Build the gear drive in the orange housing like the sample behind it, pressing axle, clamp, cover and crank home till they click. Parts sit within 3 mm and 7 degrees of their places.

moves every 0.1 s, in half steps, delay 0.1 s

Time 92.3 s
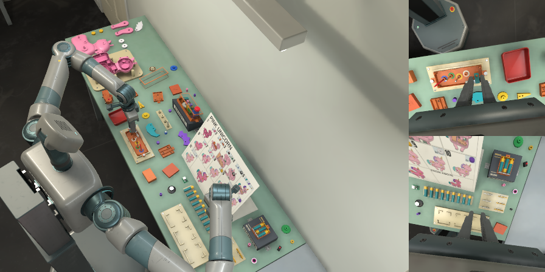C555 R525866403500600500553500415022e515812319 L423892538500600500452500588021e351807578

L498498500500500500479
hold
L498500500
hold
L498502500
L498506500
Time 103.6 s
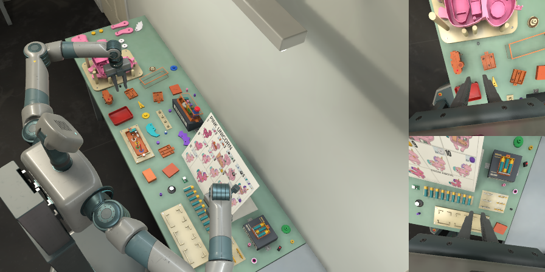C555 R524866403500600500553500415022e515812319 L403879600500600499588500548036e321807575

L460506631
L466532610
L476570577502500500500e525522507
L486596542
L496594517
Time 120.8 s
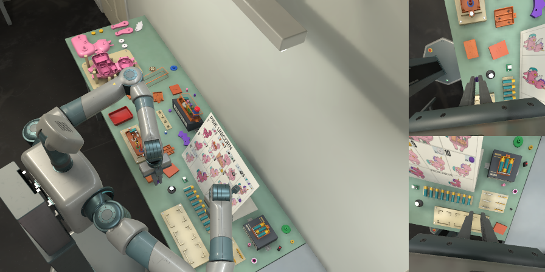C555 R525866402500600500553500415022e515812319 L459882463501600500588499548011e426801544

L432494630
L432494630
L431494628
L432494630
L432496630
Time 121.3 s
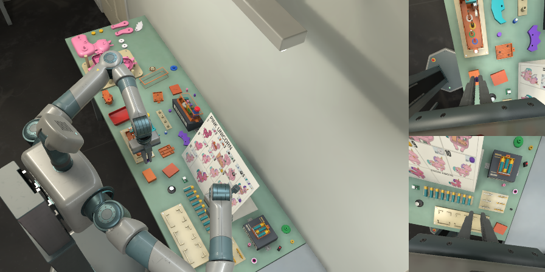C555 R525866403500600500553500415022e515812319 L445881490501600499588500548011e399801565

L431498628e354502566
L438512617
L447526600
L463538566
L480540534
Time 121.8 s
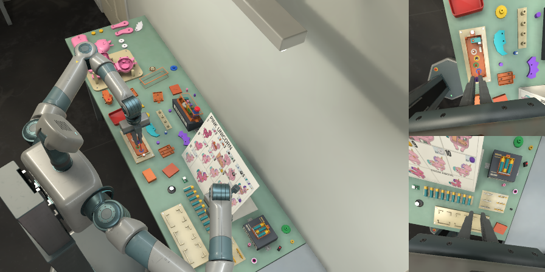C555 R524866403500600500553500415022e515812319 L433883514501600499588500548011e372804575

L493530513
L498518502
hold
hold
hold
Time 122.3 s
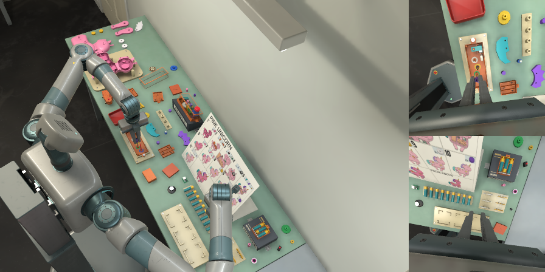C555 R525866403500600500553500415022e515812319 L431888517500600500588500548011e371807576

hold
L498500500
L498502500
L498506500
L498510500
L498512500
L498512500
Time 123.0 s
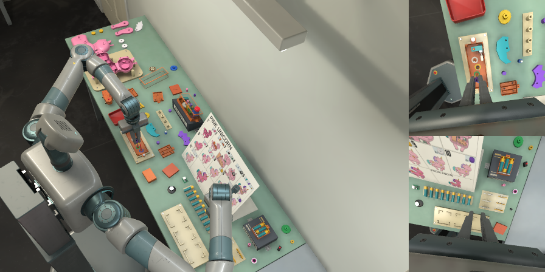C555 R525866403500600500553500415022e515812319 L431890517500600500588500548011e371808576

L498512500
L496512500
L496514500
L496514500
L498514500
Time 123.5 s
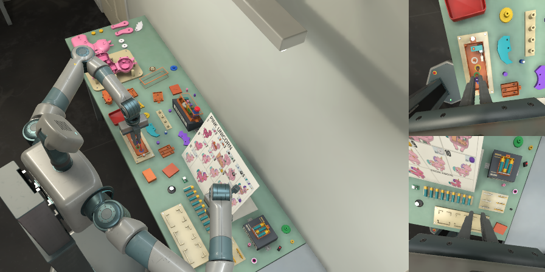C555 R525866403500600500553500415022e515812319 L431893517500600500588500548011e372811576

L498514498
L498514498
L498514500
L498512500
L498512500
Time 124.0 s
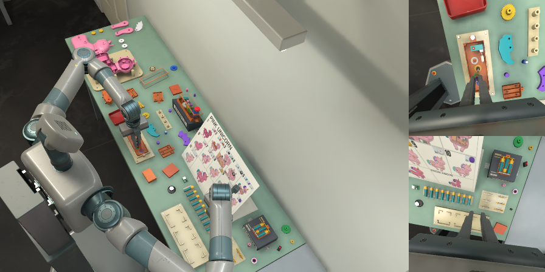C555 R525866403500600500553500415022e515812319 L431896517500600500588500548011e372813576

L496512500
L496512500
hold
L498504500
hold
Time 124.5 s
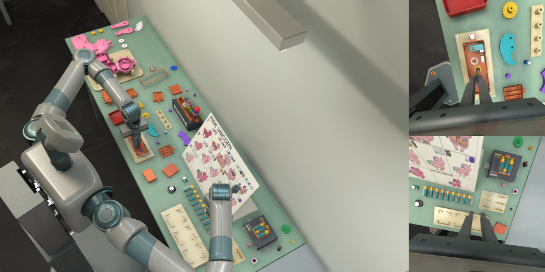C555 R525866403500600500553500415022e515812319 L431898517500600500588500548011e372814576

hold
R525506493500506500514 L498500500500500500510
R555516488500514500500 L498498500
R586528481500522500500 L498482500
R602532477500526498500 L498464500
R610534474500528498500 L498448500e496460500
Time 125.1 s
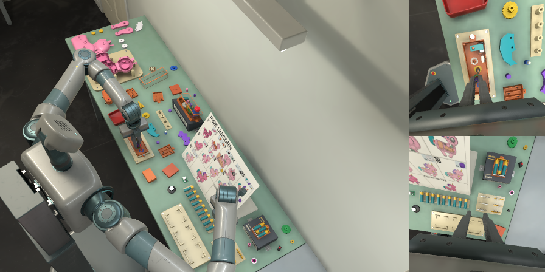C555 R534869401499600500546501411036e515813319 L431897517500600500588500548021e372813576

R614536474500528498500 L494442501
R614540474500528498500 L485436512
R606546474500526498500 L471432527
R582566481500520496500 L449440552
R553584488500514496500 L429452572
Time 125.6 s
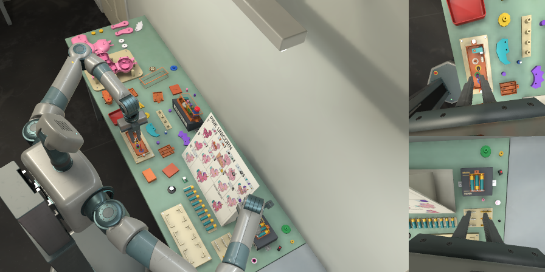C555 R558878396499600500528501404036e517814321 L429884520500600500588500548021e364804577

R523586493 L415464584
R508572497 L411468590
R502546500 L409470590
R500524500 L409470590e358500487
L411470590e361502481
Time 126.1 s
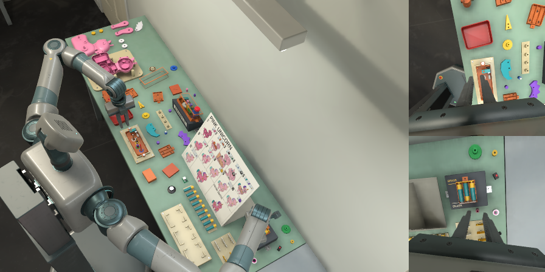C555 R563893395500600500524500403036e518816323 L414877535501600500588500548021e340803578

L411470592e370504474
L411470592e378508469
L409470590
L411470590
L413470588
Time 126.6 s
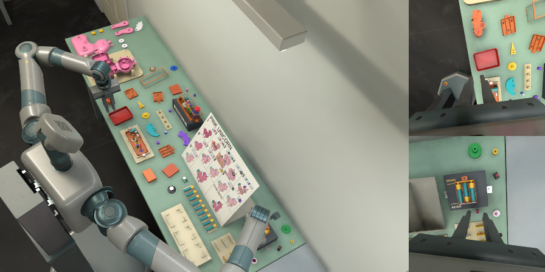C555 R563894395500600500524500403036e518817323 L394871556501600499588500548021e307805570

L424474577
L438480561
L462488536
hold
hold
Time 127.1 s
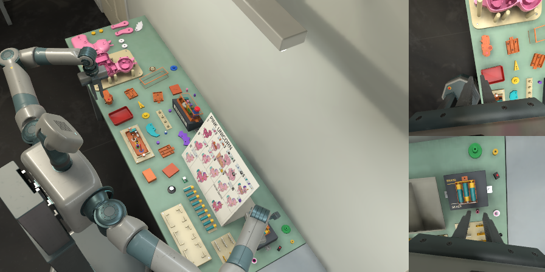C555 R563894395500600500524500403036e518816323 L381867569501600499588500548021e296808565

L498498500
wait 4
R500498498 L500498498
hold
hold
L500500500
hold
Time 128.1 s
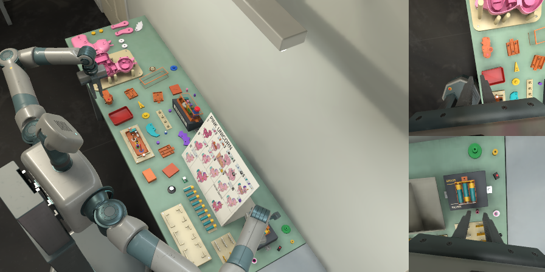C555 R563894395500600500524500403036e518816323 L380866570500600500588500548021e296808565

hold
hold
R500518498500500500488 L498498498
R500536498
R502550496
R502548498
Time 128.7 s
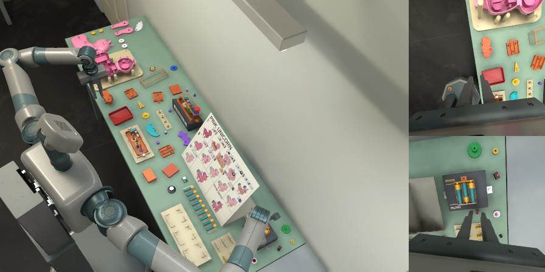C555 R563898394500600500524500403024e518817323 L380866570500600500588500548021e296808565

R502532498
hold
hold
R498498500500500500476
hold
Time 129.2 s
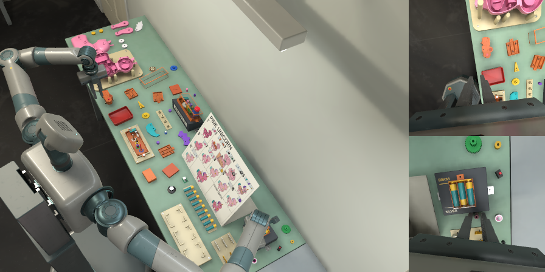C555 R564903394500600500524500403019e519818324 L380866570500600500588500548021e296808565

hold
hold
R498498498
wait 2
R498462498e502488498
R498426500e499482494
R498386500e495478492
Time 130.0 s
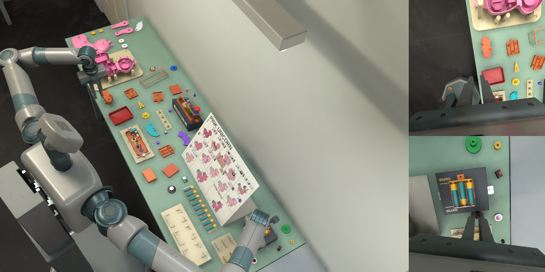C555 R564898394500600500524500403011e518817323 L381866570500600500588500548021e296808565

R492374503e496480496
R470384519500506500500e502482502
R444410538500514500500e505484511
R416444559498522500500
R397472572500528500500
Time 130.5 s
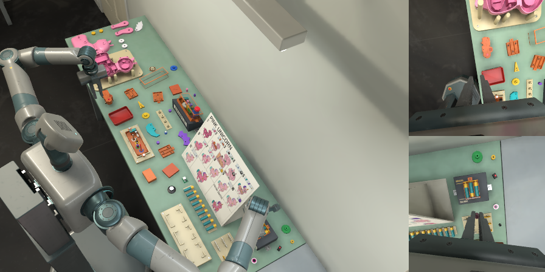C555 R558878398501600500519500402011e518814322 L380866570500600500588500548021e296808565

R388488579500530502500
R384496581500530502500
R382498581500530502500
R382498583502530502500e535486563
R382496583502530502500e540484572 Le500496500
